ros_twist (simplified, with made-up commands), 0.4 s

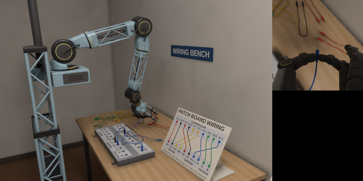R 619 127 104, 46 36 -81, 74 -66 13, 5, tips 0 -16 158, 30 95 176, 0 12 159, -30 94 176. Base. Camera -149 -1488 765, 39 89 -24, 91 -41 -5

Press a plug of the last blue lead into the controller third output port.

twist: {linear: {x: 0.019, y: -0.027, z: 0.170}, angular: {x: -0.44, y: 0.46, z: -0.01}}
gripper: {position: 0.000}
thumb: {thumb_x: 0.000, thumb_y: 0.015, thumb_z: -0.009}
index: {index_x: 0.000, index_y: -0.003, index_z: 0.003}
middle: {middle_x: 0.000, middle_y: -0.021, middle_z: -0.012}
ring: {ring_x: 0.000, ring_y: 0.000, ring_z: 0.000}
cmd_vel: {linear: {x: 0.000, y: 0.000}, angular: {z: 0.000}}
